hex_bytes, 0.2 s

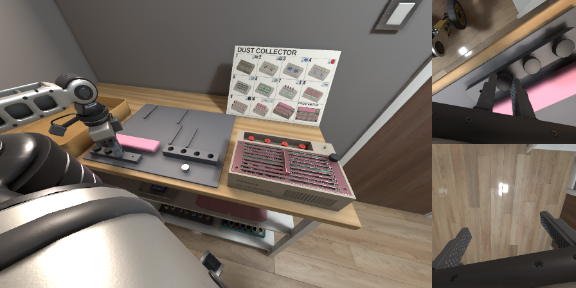R 598 132 -89, 0 100 0, -4 0 100, 110. L -328 356 340, 0 100 0, -52 0 85, 23. Base. Head 37 44. Camera 1223, 0 69 72, 100 0 0

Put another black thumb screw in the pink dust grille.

8008008008008008000007AC7BA6ED7FF80079EE1D800800800800800
